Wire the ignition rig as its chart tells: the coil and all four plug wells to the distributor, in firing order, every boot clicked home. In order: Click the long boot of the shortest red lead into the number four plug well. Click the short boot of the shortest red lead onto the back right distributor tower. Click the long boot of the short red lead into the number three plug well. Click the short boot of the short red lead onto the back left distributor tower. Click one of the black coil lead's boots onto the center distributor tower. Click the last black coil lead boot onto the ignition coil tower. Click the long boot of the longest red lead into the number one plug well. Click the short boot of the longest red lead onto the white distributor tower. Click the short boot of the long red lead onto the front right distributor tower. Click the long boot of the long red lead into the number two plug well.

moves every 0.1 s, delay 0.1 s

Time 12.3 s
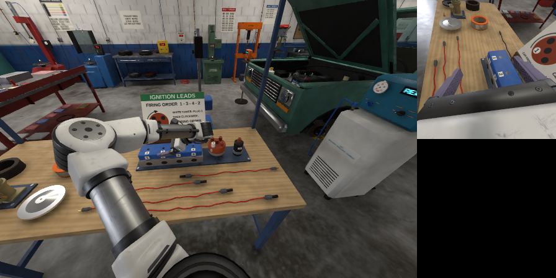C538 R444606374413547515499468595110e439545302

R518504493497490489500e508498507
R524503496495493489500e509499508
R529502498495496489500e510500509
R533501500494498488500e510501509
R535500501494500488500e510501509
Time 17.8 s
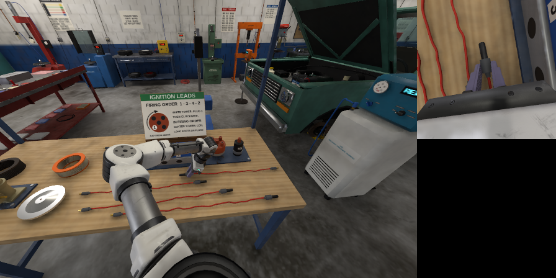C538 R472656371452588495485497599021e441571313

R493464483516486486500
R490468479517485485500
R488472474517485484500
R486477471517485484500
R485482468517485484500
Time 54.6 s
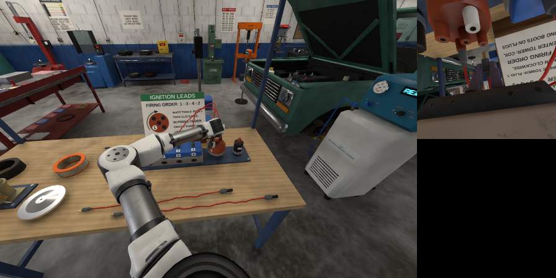C538 R505618420498563578400499498015e440573313

hold
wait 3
R499500501
hold
R500500500
hold
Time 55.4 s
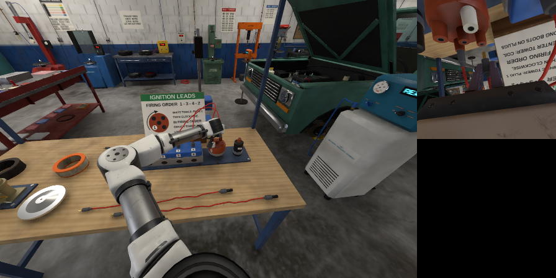C538 R505618421498563578400499498015e440573313

R500503499
R499509500
R499514500
R500514500
R500513500
R500514500
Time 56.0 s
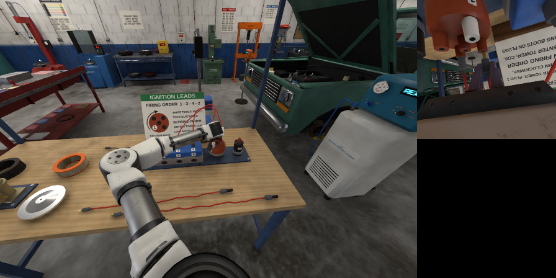C538 R505623420498563578400499498015e440576313

R499518501e501506501
R500519503
R500517503
hold
R499513503
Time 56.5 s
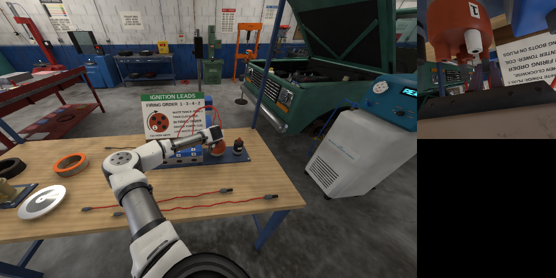C538 R505626421498562579400499498015e440578314

hold
hold
R499508502
R500503501
R500500501
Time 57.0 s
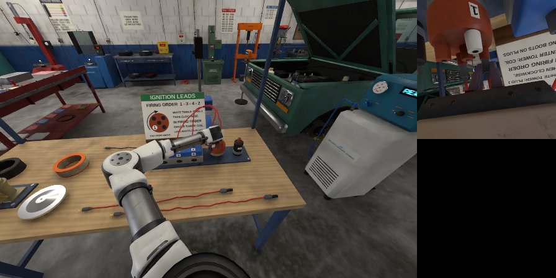C538 R505626421498562579400499498015e440578314

R500497501
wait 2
R500496500
hold
R499498500
R499499500501500500515
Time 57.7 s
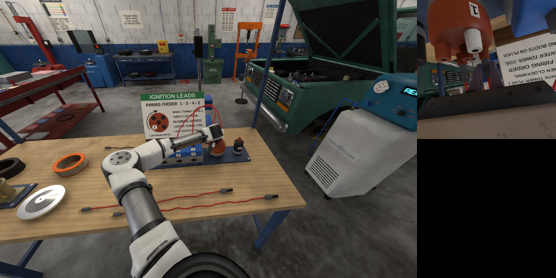C538 R505626420498564577400499498015e440577313

R499500500
hold
hold
hold
hold
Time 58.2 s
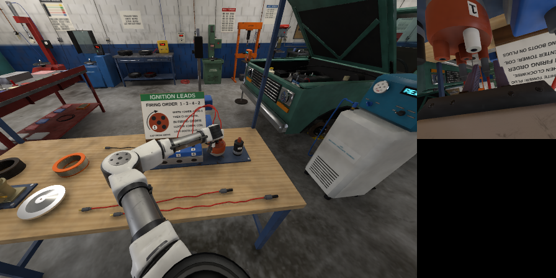C538 R505626420498563578400499498030e440578313

R501501500
hold
hold
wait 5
R501490487e495490495
R501478473e487483487
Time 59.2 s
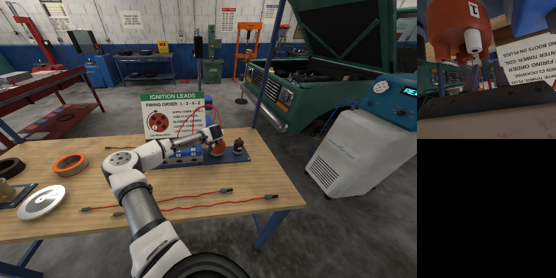C538 R505626420498563578400499498030e440578313

R500467460e481478480
R500464454e482475478
R501461451e481474475
R501459449e484471474
R500458447e485471472
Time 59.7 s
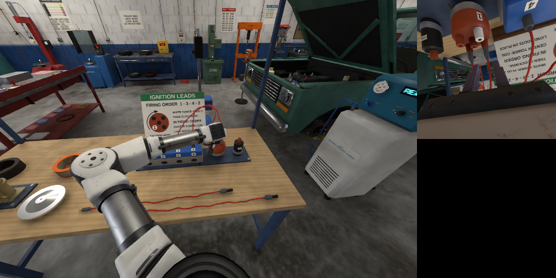C538 R505611401498563578400499498030e432567304

R499458447498502502500e486471470
R493462447494506506500e486469464
R484466449490510511500e485468457
R468474453486513514500
R454482459484516516500
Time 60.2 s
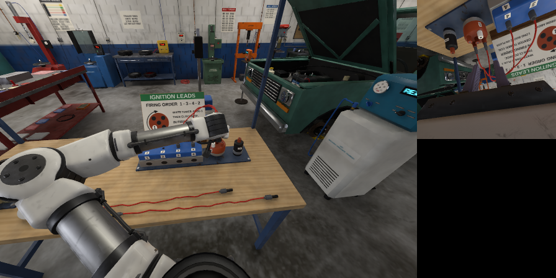C538 R501589372499569572401489508030e423549281

R443492467483517517500
R438499473483517517500e485503454
R436505477483516516500e488505460
R434510480483516516500e491507467
R433516483483516517500e493507473
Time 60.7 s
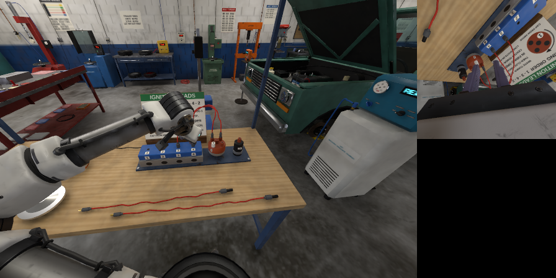C538 R475586357495585553412471539030e416550261

R435521486484516517500e495506478
R441527490485515516500e497505487
R450531494486514514500e498505495
R464533499490510510500e498507500
R478530502494506506500
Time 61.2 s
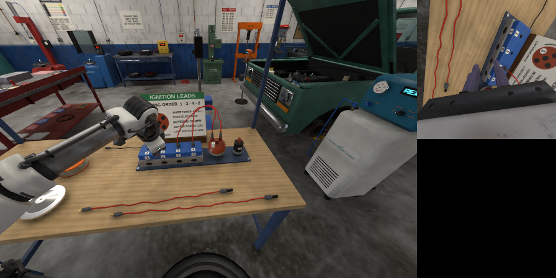C538 R444598351483593532437465569030e414554252

R490519502
R497507501499501502500
R500500500500500501500
hold
R500500500
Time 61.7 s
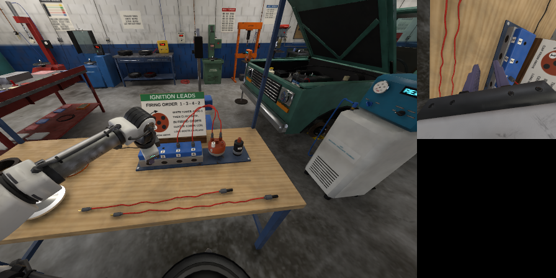C538 R438606351479594527443465574030e413556253

B500502500
B501506500
B503512500
B505517500
B506521500
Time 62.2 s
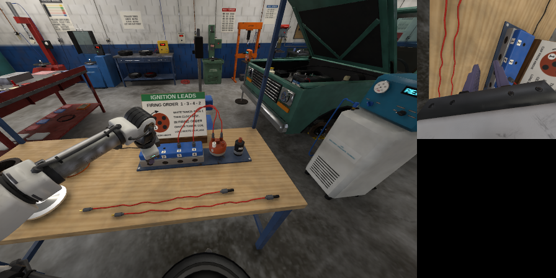C538 R438606351478594528443465574030e413556253

B507525500
B508530500
B509534500
B510537500
B511539501
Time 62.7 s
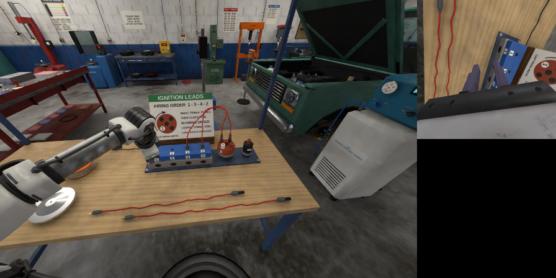C538 R438606351479594528443465574030e413556253

B511541501
B512543500
B512545500
B513546500
B513546500
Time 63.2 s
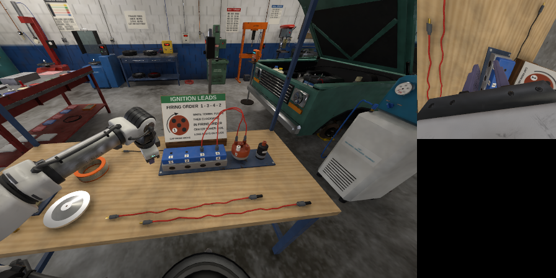C538 R438606351479594528443465574030e413556253

B513546500
B512545500
B511543500
B511541500
B511539501
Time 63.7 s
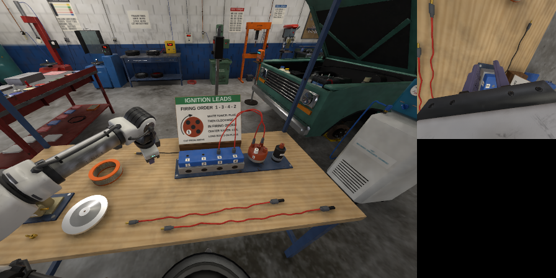C538 R439606351479594528443465574030e413556253

B510536501
B509533500
B508529500
B507525500
B505521500
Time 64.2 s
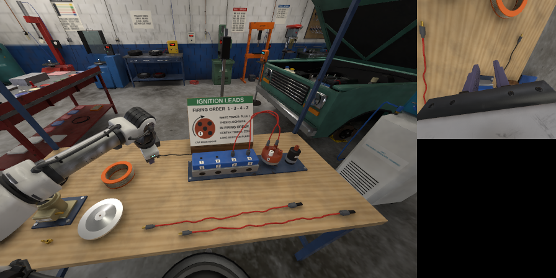C538 R439606351479594528443465574030e413556253

B504516500
B503511500
B502506500
hold
hold
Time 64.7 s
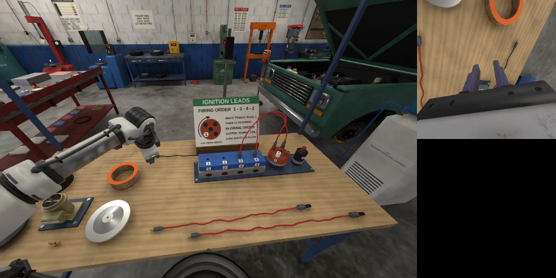C538 R439606351479594528443465574030e413556253

hold
R498505514497503503500
R495511530494506506500
R493518543492508508500
R491521549491510510500e515500556
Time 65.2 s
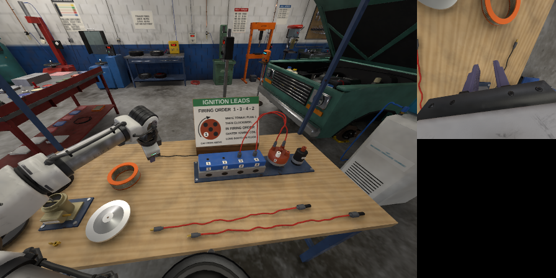C538 R438608357476594525447466578030e414556260

R490523553490511511500e520503561
R489525556489511512500e525506562
R488529556489512512500e528512560
R486530555490512512500e531517557
R484533552490512512500e533522552
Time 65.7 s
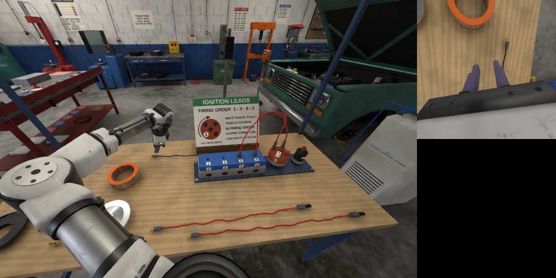C538 R432620383463592513469475592030e425559290

R483536549490512512500e537526551
R483538542490511511500e537528544
R483538534491510510500
R483535522494507508500
R486530512497505505500
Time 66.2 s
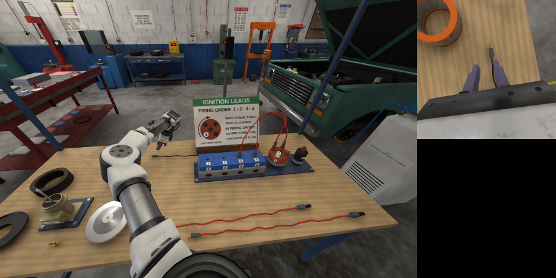C538 R423639406448585505491489599030e443573315

R491517505
R496506502500501501500
hold
hold
R494513501501501500500
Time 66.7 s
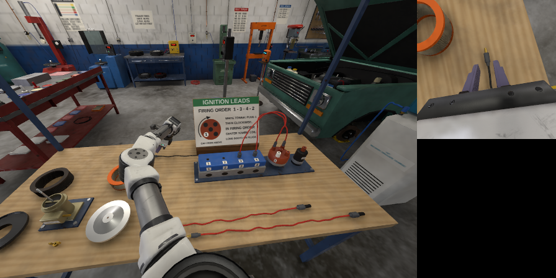C538 R419647410444583504496492600030e447579319

R487525501
R485530501500501500500
R487525502500502500500
R490520501
R491515500
